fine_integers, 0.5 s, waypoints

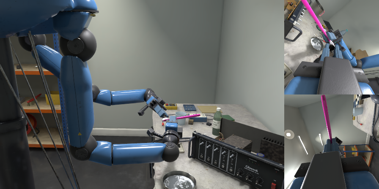R 502 -265 973, 78 60 19, 15 12 -98, 6. L 497 -211 979, -41 -90 -17, -71 20 67, 18. Base. Camera -277 -909 1393, 65 71 -28, 74 -67 0
50185,-26502,97347,-12735,6323,-7616,561,49713,-21108,97931,14217,-10231,2866,1827,0,0,0

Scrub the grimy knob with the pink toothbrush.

51178,-26915,97558,-12731,6293,-7629,1,49681,-21085,97982,11530,-13676,6481,0,9,-5,0
